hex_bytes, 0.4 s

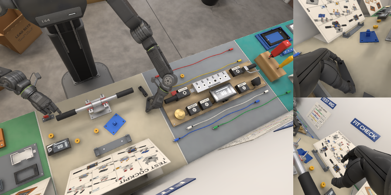R -331 822 274, 41 87 -29, 71 -50 -50, 31, tips 13 9 104, 13 68 106, 5 37 62, -9 34 55, -18 33 50. L 99 998 380, -47 88 4, 9 0 100, 46, tips 13 1 105, 13 -77 107, 5 -37 55, -8 -33 50, -18 -33 45. Base. Camera 1015, 8 92 39, 100 -9 0

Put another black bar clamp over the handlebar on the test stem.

9DE8A58F1A857A198A4457FF72C7F57FF8DD7E9800800800800800800800800800A108495D88577F97509C58008008008008008008007F37F28008008007FA7F37F6800800800
